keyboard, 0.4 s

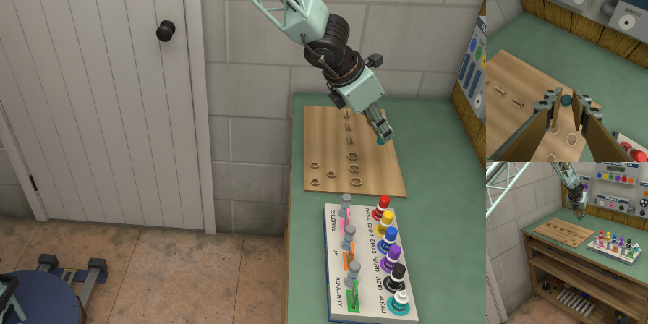R 361 674 937, 55 81 18, 31 0 -95, 22. Camera 821, 0 64 77, 100 0 0

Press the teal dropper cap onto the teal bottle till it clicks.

> a13 s96 e2 x22
